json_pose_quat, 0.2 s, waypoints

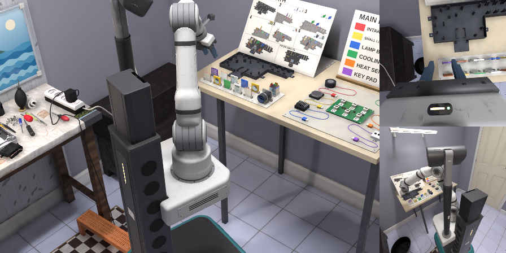R 433 405 917, 45 10 -88, 24 -97 1, 44. Base. Camera -691 -1309 1968, 41 71 -57, 84 -54 -7
{"arm": {"position": [0.433, 0.405, 0.917], "rotation": [0.024, -0.963, -0.120, -0.239], "gripper": 0.044}, "base": [0.000, 0.000, 0.000]}

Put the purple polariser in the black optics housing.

{"arm": {"position": [0.433, 0.405, 0.896]}}
